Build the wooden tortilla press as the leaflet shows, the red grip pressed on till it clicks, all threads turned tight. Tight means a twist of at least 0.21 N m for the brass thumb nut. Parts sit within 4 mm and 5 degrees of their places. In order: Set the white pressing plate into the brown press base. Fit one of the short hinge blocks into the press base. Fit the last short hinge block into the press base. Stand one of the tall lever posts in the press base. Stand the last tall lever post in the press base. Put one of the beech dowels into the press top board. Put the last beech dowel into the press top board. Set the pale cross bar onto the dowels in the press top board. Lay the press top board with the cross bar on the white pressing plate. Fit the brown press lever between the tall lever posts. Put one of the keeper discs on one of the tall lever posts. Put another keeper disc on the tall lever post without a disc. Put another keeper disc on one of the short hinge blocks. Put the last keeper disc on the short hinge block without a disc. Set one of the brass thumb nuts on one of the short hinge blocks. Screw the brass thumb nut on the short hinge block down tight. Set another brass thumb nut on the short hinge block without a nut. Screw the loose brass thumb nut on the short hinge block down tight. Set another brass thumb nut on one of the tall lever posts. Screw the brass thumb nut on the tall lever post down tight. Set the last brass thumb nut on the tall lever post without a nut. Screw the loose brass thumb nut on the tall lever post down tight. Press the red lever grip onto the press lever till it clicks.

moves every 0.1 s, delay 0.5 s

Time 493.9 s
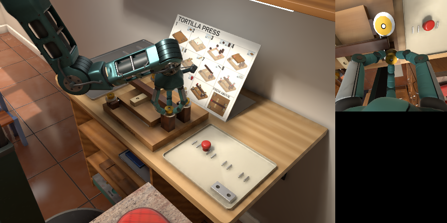C537 R499648454501600500502500400030t500476652i519511651m478512652e431606435

Rt500504500m504498500
Ri502501501
Rt500504500m501499500
Rt500501501m499500500
Rt500507497i490494496m511494495
Rt500512494i483490492m518489491
Rm518490491
Rt500514493i483490490m520488489
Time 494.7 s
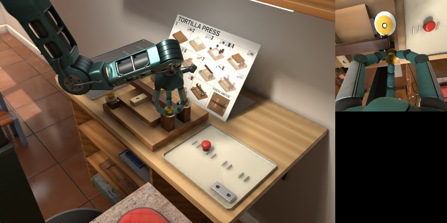C537 R498648454500600500503500400028t500480652i520512652m480511653e432606435

Rt500516491i480488488m523487486
Rt500518491i478487487m524486485
hold
R499500499500501500500
R499500499500509500500
R499500499500519500500
R499500499500530500500t500519490i477487486m526485484
R499500498500536500500t500521488i473485482m528483481
R500500497500536499500t500523486i469483478m530483478
R500500497500533499500t500524485i467481475
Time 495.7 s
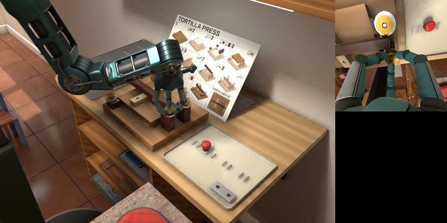C537 R498648454500600500502500400023t500482651i517510651m482510652e431606435

R499500497500526500500m530482477
R497500498500518500500t500523486i469482477
R496500499500511500500i471483479m534480476
hold
hold
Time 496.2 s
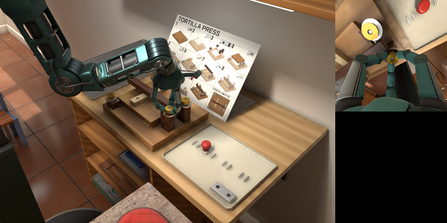C537 R498648455500600500455500411022t500483651i519511652m484509651e424609436

hold
hold
Rt500514493i484491491m517490490
Rt500499500i499500500m501500500
Ri501500500m499500500
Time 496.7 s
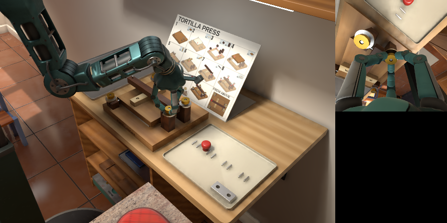C537 R499648454500600500433500426022t500481651i516509651m482510652e420610436

Rt500499500i501501500m499501500
Rt500499500i501501500m499501500
Rt500498500
Rt500499500i500500499m499500499
hold
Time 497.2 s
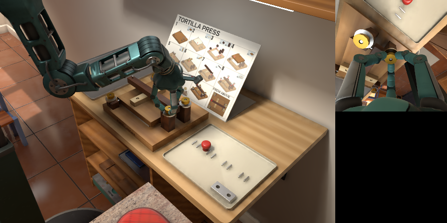C537 R498648454500600500432500427025t500479651i517510651m482511652e420610436

hold
Ri499499499
R499501498500495500500
R499501498500486500500
R499500499500476500500
R499500499500467500500i498499500
R499501499500463500500
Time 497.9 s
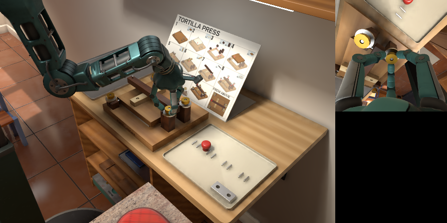C537 R498648454500600500432500427029t500477651i520512651m480512651e420610436

R499501499500466500500
R499500499501472501500
R499500498501479501500
R499500498500487500500
hold
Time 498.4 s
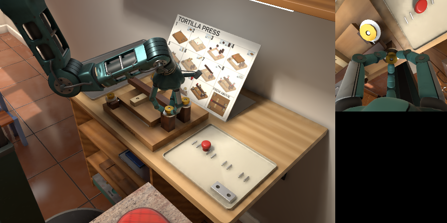C537 R498648454500600499464500407029t500477651i520511651m480512651e424609436

R499500499500499500500
hold
hold
R498501499t500503501i502501501m502499501
Ri503502501
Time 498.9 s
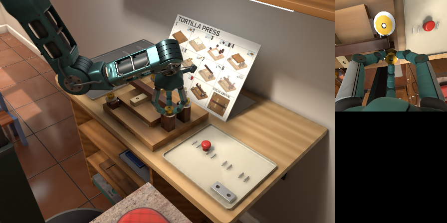C537 R499648454501600500503500400029t500477651i519511651m480512651e431606435

Rt500503501m503499501
Rt500501500i501500501m501500500
Rt500508496i489494496m511494495
Rt500513494i483490492m517490491
Rt500512494m516491491
Rt500514493i483490491m519489489
Rt500517491i480488488m521487487
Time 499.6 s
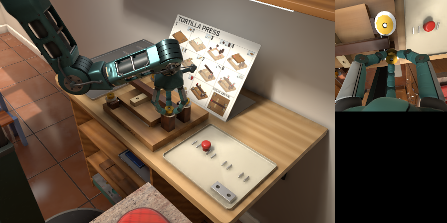C537 R498648454500600500503500400028t500480653i521512652m480511653e431606435

Rt500518491i478487487m523487486
R500500499500504500500
R500500499500512500500i479488487
R499500499500522500500
R500500498500530500500t500520489i476486485m526485483
R500500498500535500500t500522487i472484481m528484480
R500500497500538499500t500524485i468482477m529483478
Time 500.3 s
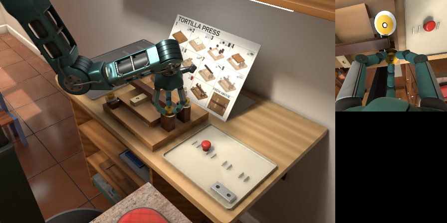C537 R498648454500600500503500400023t500482651i518510651m482510651e431606435

R500500496500538499500
R498500497501538500500t500523486m531482477
R497500498500537500500i471483479
R496500500500533500500
R498500500500527499500i472484480m533481476
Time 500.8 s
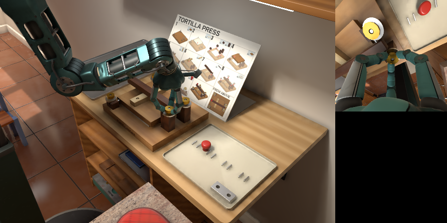C537 R498648455499600500458499409022t500483651i519511651m484509651e426608436

R499501498500520500500i470483479m530482478
R499501497500513500500
Ri468482477m528483479
hold
hold
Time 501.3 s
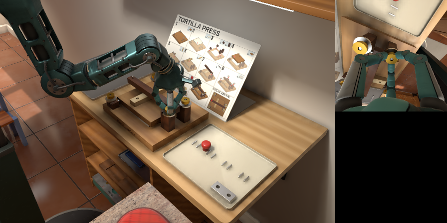C537 R499648455500600500414500449021t500482651i518510651m484509651e418610437

Rt500512494i482490491m515491491
R498500497500502500500t500499500i499500500m501500500
Ri501500500m499500500
R498501496t500499500m499501500
Rt500499500i501501500m499501500
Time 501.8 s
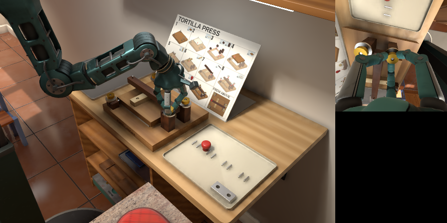C537 R499648455500600500408500461021t500483651i519511651m485509650e416610437

Rt500499500i502501500m499501500
R498501498t500499499m499501499
Ri500500499
Ri499500500
hold
hold
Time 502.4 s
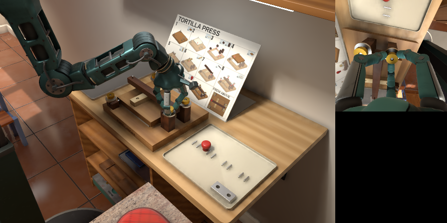C537 R499648455500600500407501463027t500480651i521512652m482510651e416610437

Rt500501499
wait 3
Rt500501500
hold
hold
R499491498t500496501i503501500m497502501
R502482496500501500500t500493502m495503502
R515482488500503500500t500493502
R528490480500505500500t500496501i502501500
R538497474500506501500
R543500472500507500500m499501500
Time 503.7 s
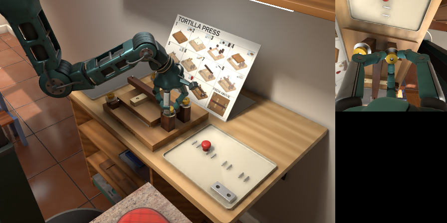C537 R498648455500600500407500463029t500478650i521512652m481511650e416610437

R544502471500507500500
R541507472500507499500
R532520477500506499500
R522533483500504499500
R510539491499502499500
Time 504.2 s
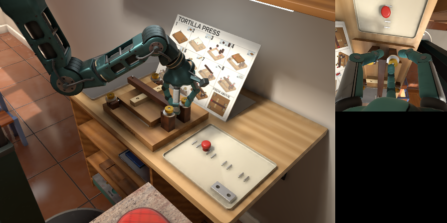C537 R508641448500600500405500468040t500471652i525514652m476514652e427608437

R502538496
R497530499
R497520500
R498511500
R498506499
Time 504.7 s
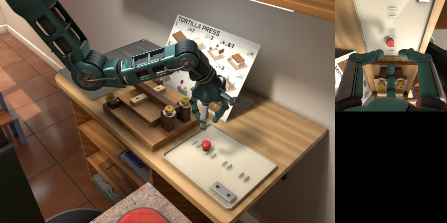C537 R528649436499600501402499479041t500471652i525514652m475514652e442601433

hold
hold
hold
R498511499501500500500
R498520500
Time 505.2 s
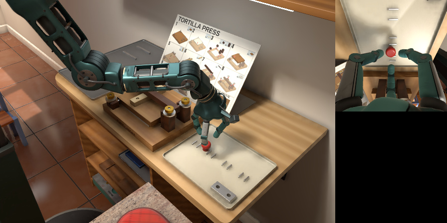C537 R529662435500600500402500479041t500471652i525514652m475514652e442601433

R498522499
R499517499500501500500
R498510499
hold
hold
